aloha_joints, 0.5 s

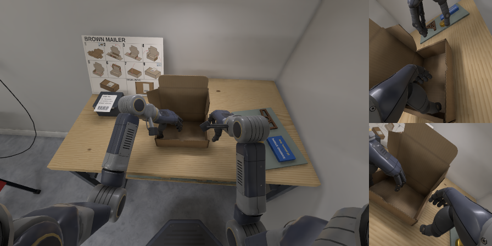R joints -35 14 27 119 -2 -88 4, 468 -112 966, 9 14 -99, 99 5 10, 63, tips 15 8 125, 21 86 126, 4 86 125, -12 87 122, -27 90 109. L joints 6 28 -16 87 36 -89 -44, 505 62 899, 0 0 -100, -46 89 1, 67, tips 15 -6 125, 21 -88 126, 4 -88 125, -12 -88 122, -28 -91 109. Torso joints 618. Base. Head 0 52. Camera 110 0 1472, 61 0 -79, 0 -100 0
[0.099, 0.497, -0.285, 1.524, 0.625, -1.555, -0.772, 0.70, 0.015, -0.006, 0.125, 0.021, -0.088, 0.126, 0.004, -0.088, 0.125, -0.012, -0.088, 0.122, -0.028, -0.091, 0.109, -0.608, 0.252, 0.471, 2.077, -0.039, -1.543, 0.077, 0.66, 0.015, 0.008, 0.125, 0.021, 0.086, 0.126, 0.004, 0.086, 0.125, -0.012, 0.087, 0.122, -0.027, 0.090, 0.109, 0.618, 0.000, 0.000, 0.000, 0.000, 0.906]

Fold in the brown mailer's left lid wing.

[0.220, 0.485, -0.105, 1.643, 0.729, -1.676, -0.525, 0.75, 0.015, -0.004, 0.124, 0.021, -0.090, 0.125, 0.004, -0.090, 0.125, -0.012, -0.091, 0.122, -0.028, -0.092, 0.108, -0.556, 0.383, 0.486, 1.919, 0.151, -1.614, -0.348, 0.68, 0.015, 0.007, 0.124, 0.021, 0.087, 0.126, 0.004, 0.087, 0.125, -0.012, 0.088, 0.122, -0.027, 0.090, 0.109, 0.618, 0.000, 0.000, 0.000, -0.001, 0.906]
